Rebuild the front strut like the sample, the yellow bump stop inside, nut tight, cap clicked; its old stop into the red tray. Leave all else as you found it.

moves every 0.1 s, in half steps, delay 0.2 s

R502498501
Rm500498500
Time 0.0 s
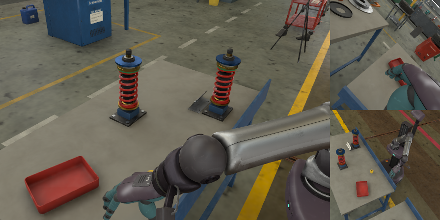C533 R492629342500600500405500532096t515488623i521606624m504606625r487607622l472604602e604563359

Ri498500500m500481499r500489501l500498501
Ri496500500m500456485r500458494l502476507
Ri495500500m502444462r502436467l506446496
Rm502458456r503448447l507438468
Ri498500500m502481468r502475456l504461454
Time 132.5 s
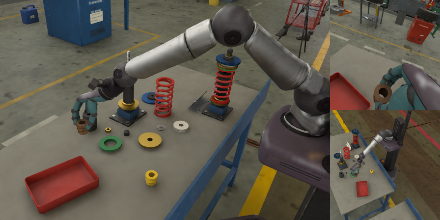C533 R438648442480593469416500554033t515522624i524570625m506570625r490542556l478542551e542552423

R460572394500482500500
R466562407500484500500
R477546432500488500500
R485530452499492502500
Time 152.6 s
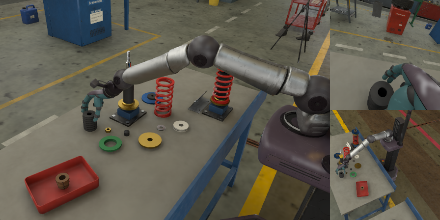C533 R433672498472593475434500575070t515504624i524589626m507589626r490540566l478539559e535579457

Rt500506500i500495500m500494500
Rt500512500i500489500m500488500
Rt500512500i500489500m500488500
Rt500511500i500489500
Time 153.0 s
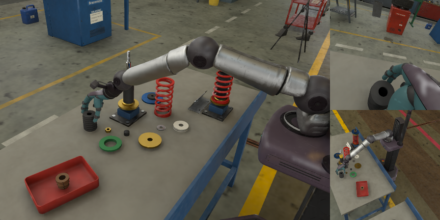C533 R433672498472593475434500575060t515509624i524584626m506584626r490540566l478539559e535579457

Rt500498500i500499500m500499500
Rt501504500i499498500m500497499r500500499
Rt501510499i499496499m500494498r500500497l500500498
Rt501516498i499494499m500493498l501500497
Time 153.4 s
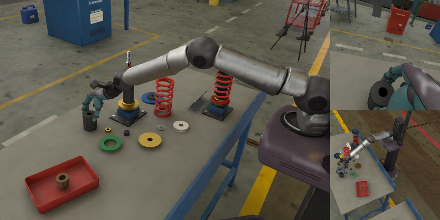C533 R433672498472593475434500575052t515512625i524579626m507579626r490540566l478539559e535579457

Rr500500497
Rt501516498i499492499m500492498r500500497l501501498
Rr500500497l501500498
Rr500500497l500500498
Rr500500497l500500498
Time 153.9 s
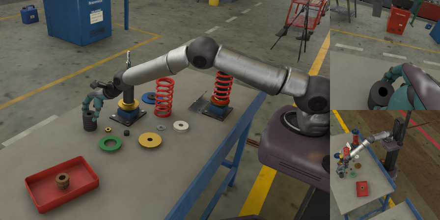C533 R433672498472593475434500575049t515514624i524578625m507578625r490540561l479540555e535579457

hold
Rr500501497l500501498
hold
R504488502
R504476502t500515498i500492499r500501499l500501498
R502452501
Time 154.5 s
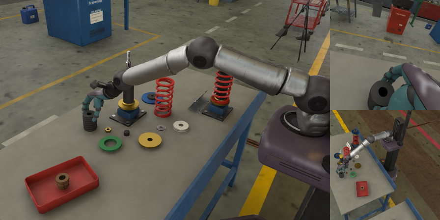C533 R433672498472593475434500575049t515514624i524578625m507578625r490541557l478541552e535579457

R503428499e505458483
R503400499r499501499
R504378500
R504362502
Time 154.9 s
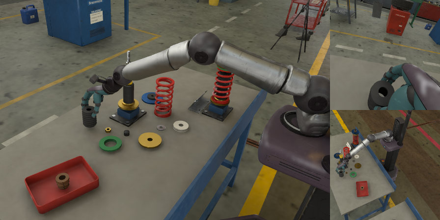C533 R433663498472593475434500575049t514514624i524578625m507578625r490542556l478542551e536573455

R504354502
R503352499
R504352500
R509354504
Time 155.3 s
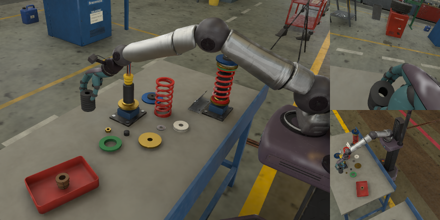C533 R433641498472593475434500575049t514514624i524578625m507578625r490542556l478542551e540561452

R514358508
R528366516500504500500t502515498r500501500
R543378527500506500500
R564392543500510500500
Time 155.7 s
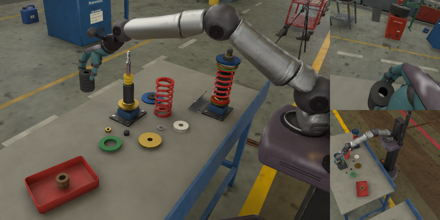C533 R434619499472593475434500575049t514514624i524578625m507578625r490542556l478542551e545551450

R581402554500512500500
R594412564500516500500
R602416567500516500500e554438495
R605420569500518500500
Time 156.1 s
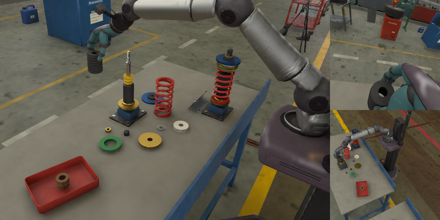C533 R445603506470593477439500579049t515514624i524578625m507578625r490543556l478542551e553540449

R604424568500516500500
R598434566500516500500
R589450562500514500500
R573474548500512500500
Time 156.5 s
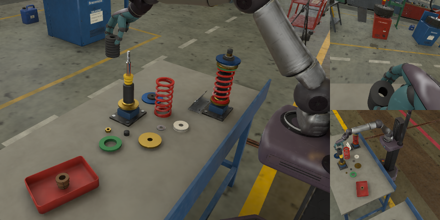C533 R461591517468593480446499584049t515514624i524578625m507578625r490543556l478542551e561531449

R554492536500510500500
R536508522
R521514513
R511514505
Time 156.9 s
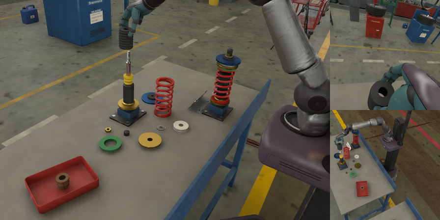C533 R470588524467593482452499588049t515514624i524578625m507578625r490543556l478542551e566527449

hold
hold
hold
hold
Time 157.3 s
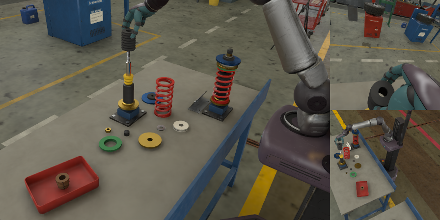C533 R471590525467593482452499588049t515514624i524578625m507578625r490543556l478542551e566527449

R502502501
R502508501
R502520501
R502532501
R502550501
R502566501
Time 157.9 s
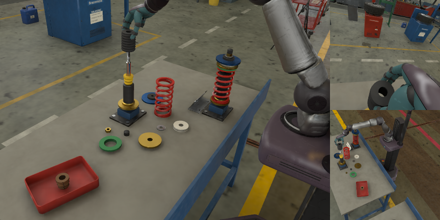C533 R471592525467593482452500588049t515514624i524578625m507578625r490543556l478542551e566528450

R502582501
R503590499
R503594499
R504596500
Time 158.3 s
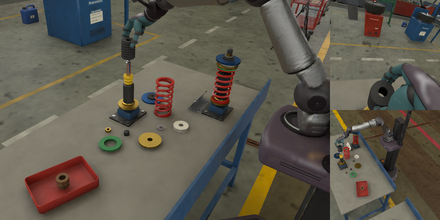C533 R471603525467593482452500588049t515514624i524578625m507578625r490543556l478542551e564530452

R504596500
R504596502
R504596502
R502594501
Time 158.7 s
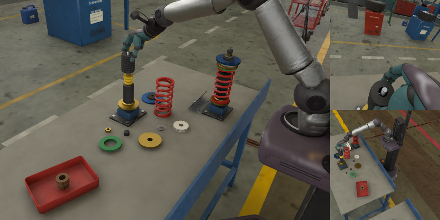C533 R471618525467593482452500588049t515514624i524578625m507578625r490543556l478542551e561534456

R503582499
R503568499
R503546499500500500500
R503528499
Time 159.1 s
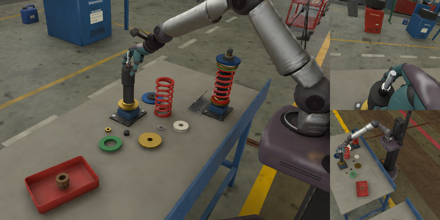C533 R471633525467593482452500588049t515514624i524578625m507578625r490543556l478542551e558538461

hold
R502504501
hold
hold
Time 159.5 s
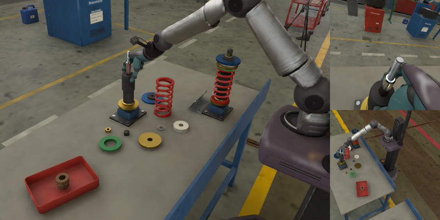C533 R471637525467593482452500588049t515514624i524578625m507578625r490543556l478542551e558540462

hold
R502498501m499493499
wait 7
Rt501511499i499495500m500495500
Rt500503500i500498500m500499500
Rt500499500i500501500m500501500
Rt500497500i500503500m500503500
Rt500495500i500506500m500506500
Rt500493500i500508500m500509500r500500503l500499501
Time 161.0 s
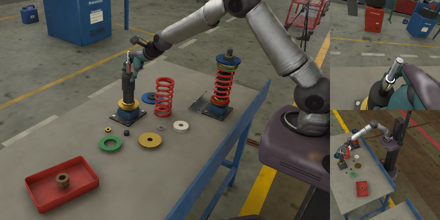C533 R471637525467593482452500588052t515512625i524579626m506579626r490543556l478542551e558540462

Rt500495500i500506500m500506500r500499504l501498505
Rt500498500r500498507l500499504
Rr500499504l501499506
Rt500501500r500500503
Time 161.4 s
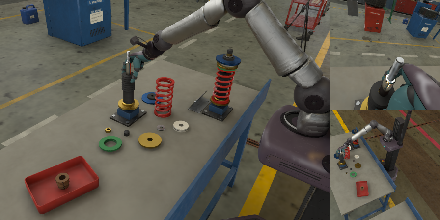C533 R471637525467593482452500588066t515506625i524587626m506587626r490542559l478540553e558540462

Rr500500502l501499504
Rr500500502l500500502
hold
Rr500499501l500500501
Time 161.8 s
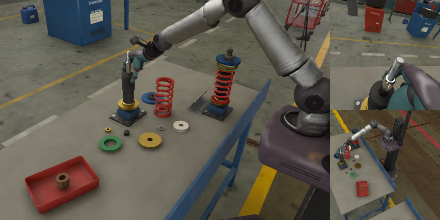C533 R471637525467593482452500588065t515507625i524587626m506587626r490541565l478539559e558540462

Rr500499501
R504498500t500492500i500507500m500508500
R513500501500502500500t500481498i499517499m500520499
R524502504500504500500i499516499r500500501
R548502510500506500500i500511498
R573500518500510500500m500503500
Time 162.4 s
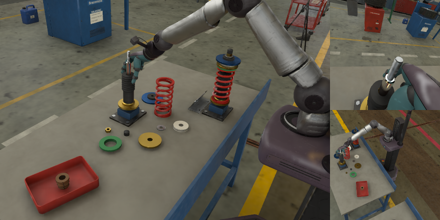C533 R472637525467593483453500588096t515492624i524602625m506603625r490540566l478539560e558539462

R601498523500514500500t500499500
R620496529500518500500
R633498530500520500500
R635498531500520500500
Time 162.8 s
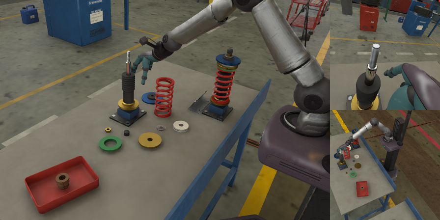C533 R485638528466593485459500591096t515488623i524602626m506606625r490540566l478539560e566534465

R623498528498518499500
R605498523498516499500
R577498518
R552498511500508500500
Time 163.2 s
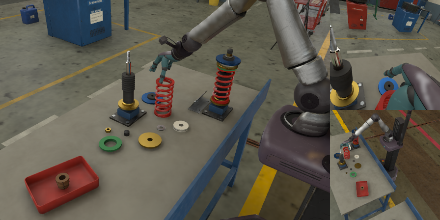C533 R505637533464593488468500595096t515488623i524602626m506606625r490540566l478539560e577528469

R530498506
hold
hold
hold
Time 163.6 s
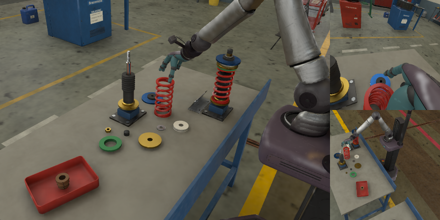C533 R511637535464593489472500596096t515488623i524602626m506606625r490540566l478539560e582526470

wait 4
R502508501
R502516501
R502530501
R501538498
R503542499
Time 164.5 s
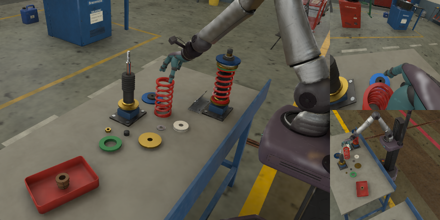C533 R511639535464593490472500596096t515488623i524602626m506606625r490540566l478539560e582527472

R503540499
R503530499
R503518499
R501508498
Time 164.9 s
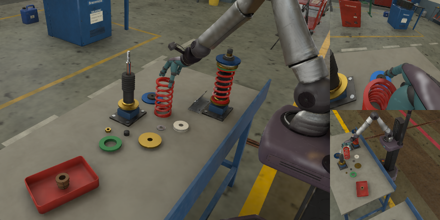C533 R511645535464593489472500596096t515488623i524602626m506606625r490540566l478539560e582530477

hold
hold
hold
Rt500517502i500491500m500488500
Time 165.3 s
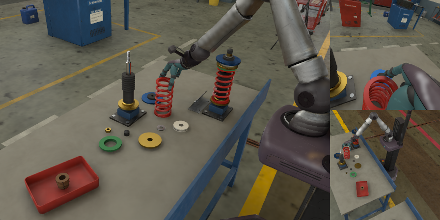C533 R511647535464593489472500596096t515488623i524602626m506606625r490540566l478539560e582531478

hold
Rt500515501i500491500m500489500
Rt500503500i500499500m500488500
R502498501t500497500i500504500m500488500
Rt500509501i500497501m500498500r500500499
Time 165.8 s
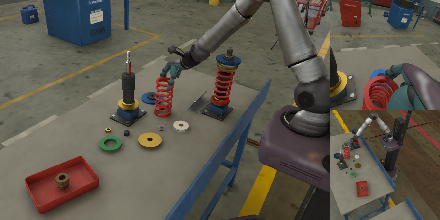C533 R511647535464593489472500596078t515501624i524594626m506594625r490540566l478539560e582531478

Rt501528499i499488500m500492499r500500497l501500498
Rt502544495i499479500m500485498
Rt503544493i499480499m500481497r500500497l501500497
Ri499479500m500480497r500500497l501500497
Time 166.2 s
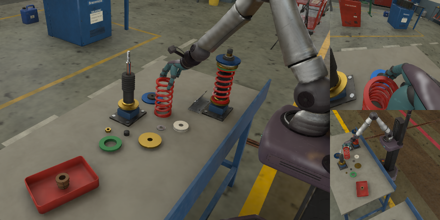C533 R511647535464593489472500596075t514502625i524593626m506593625r490541564l479539559e582531478

hold
Rt505540493r500500497l501500498
Rr500500497l500500498
hold
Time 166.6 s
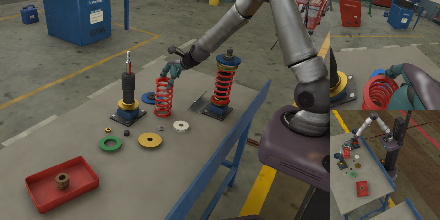C533 R511647535464593490472500596073t514505625i525593626m506592625r490540561l479539556e582531478

Rr500501497l500500498
R502494501
R502490501
R502486501i497478499r500501499l500501499
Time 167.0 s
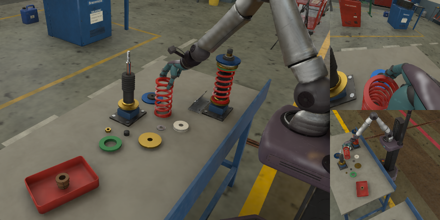C533 R511647535464593490472500596072t514505625i525593626m506592625r490541558l479539553e582531478

R503482499
R503480499
R503482499t505539493m500480497r499501499l500501499
hold
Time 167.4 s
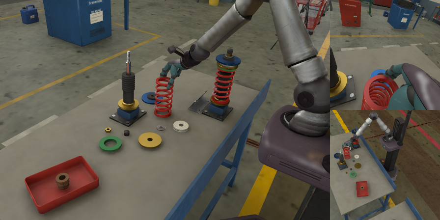C533 R511647535464593489472500596072t514505625i523593625m506592625r490542557l478540552e582531477

hold
R504486502
hold
hold
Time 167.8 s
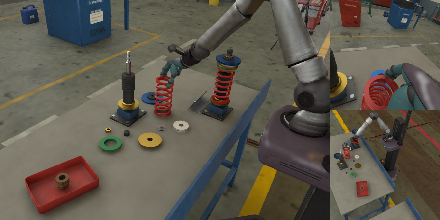C533 R511646535464593489472500596072t515506624i523594625m505592625r490542556l478541551e582530477

hold
R503486499
R503478499
R503460499
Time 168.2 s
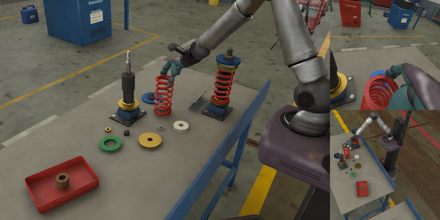C533 R511645535464593490472500596072t515506624i523594625m505592625r490542556l478541551e582530476

R503444497
R503420499
R503400499
R503378499
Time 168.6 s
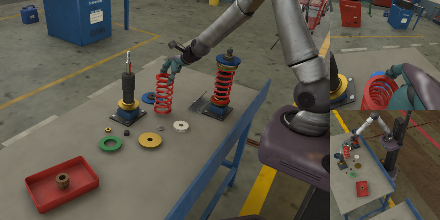C533 R511640535464593490472500596072t515506624i523594625m505592625r490542556l478541551e582526471

R503362499
R503348499
R504342500
R503340499
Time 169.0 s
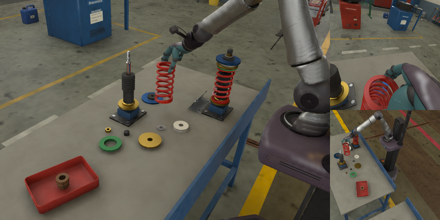C533 R511622535464593490472500596072t515506624i523594625m505592625r490542556l478541551e582520457

R498342499
R486348496500496500500t503539493i499477500r500501499l500501500
R473356491
R456366486502492501500
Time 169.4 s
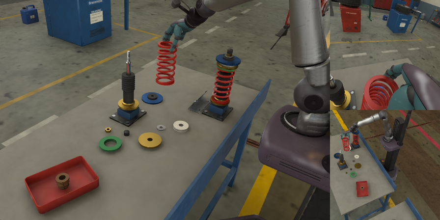C533 R511598535464593490472500596072t515506624i523594625m505592625r490542556l478541551e586516447

R441374481502490501500
R421384475504486500500
R405392473504484500500
R396404469506484501500
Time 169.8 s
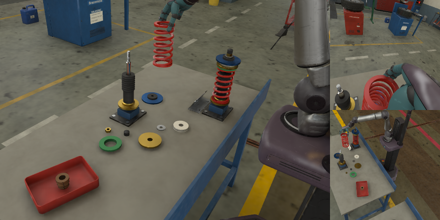C533 R503578533465593489468499595072t514506624i524594625m505592625r490543556l478542551e586515444

R391414469506482502500
R398436469506484502500
R410460472504484502500
R427494478504488502500
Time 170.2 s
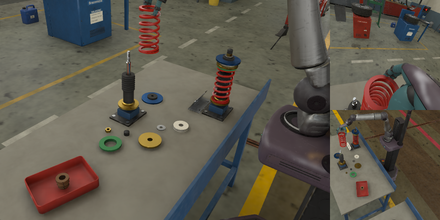C533 R487565528466593488459497591072t514506624i524594625m505592625r490543556l478542551e579519446

R442524482504490502500e458526506
R462558488
R475584492501496503500
R489600495
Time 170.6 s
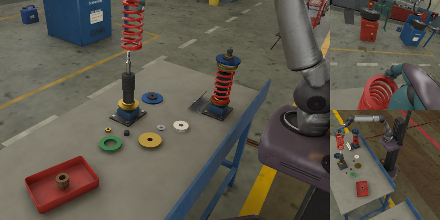C533 R474565525467594488453495588072t514506624i524594626m505592625r490543556l478542551e572523447

R498602499
R504588500
R504572500
R504550500t505539493i498476499
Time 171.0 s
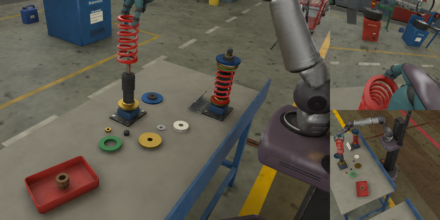C533 R472581524467593487452495588072t514506624i524594626m505592625r490543556l478542551e570525448

R504532500
R504514500
hold
hold
